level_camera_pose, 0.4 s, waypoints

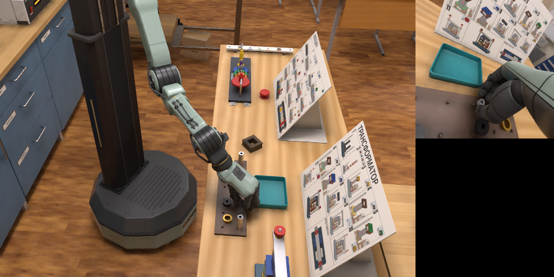R 129 1023 849, 0 100 0, 88 0 -48, 19, tips 20 37 148, 30 75 150, 8 74 150, -13 48 80. Base. Camera 1053, 1 66 75, 100 -2 0
R532756462500600500588500452019t500500500i500500500m500500500r500500500 B500500500

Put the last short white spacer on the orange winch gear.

R532756462500600500588500452007t500505500i500494500m500492500
